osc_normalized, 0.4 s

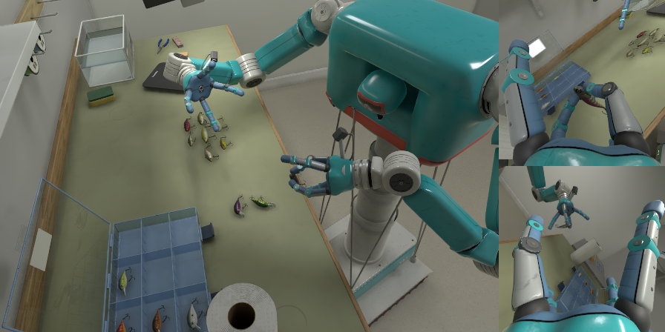R 486 -204 266, -2 100 1, 99 2 12, 126, tips 0 -73 123, 94 0 111, 0 73 123, -90 0 114. L 460 77 210, 63 -73 -26, -65 -68 34, 11, tips 0 11 123, 87 0 115, 0 -14 123, -87 0 115. Camera 813 495 801, -35 -61 -71, -83 56 -7

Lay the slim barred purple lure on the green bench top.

[-0.001, -0.241, 0.001, -0.012, -0.008, -0.003, -1.00, 0.000, 0.000, 0.000, 0.000, 0.000, 0.000, 0.000, 0.000, 0.000, 0.000, 0.000, 0.000, 0.022, 0.107, -0.248, 0.015, 0.370, 0.256, 1.00, 0.000, 0.000, 0.000, 0.000, 0.000, 0.000, 0.000, 0.000, 0.000, 0.000, 0.000, 0.000]
